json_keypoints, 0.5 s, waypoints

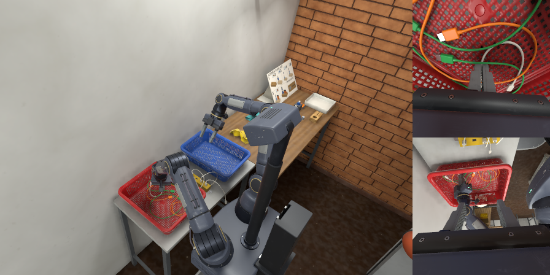R 455 -235 1151, 0 56 -83, -100 -1 0, 56. L 573 0 824, 12 -12 -98, 73 68 0, 2. Base. Camera -246 674 2157, 46 -60 -66, -76 -65 6
{"right": {"points": [454.8, -301.9, 1250.6, 492.6, -234.4, 1151.3, 416.5, -234.7, 1151.3]}, "left": {"points": [558.4, 14.5, 942.2, 580.9, 7.0, 824.1, 564.9, -7.7, 824.0]}, "base": [0.0, 0.0, 0.000]}

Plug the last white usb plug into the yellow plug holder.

{"right": {"points": [454.9, -301.8, 1250.5, 492.7, -234.3, 1151.2, 416.6, -234.7, 1151.1]}, "left": {"points": [546.3, 30.7, 938.3, 576.7, 32.4, 820.2, 546.3, 1.0, 820.0]}, "base": [-0.1, 0.0, 0.000]}
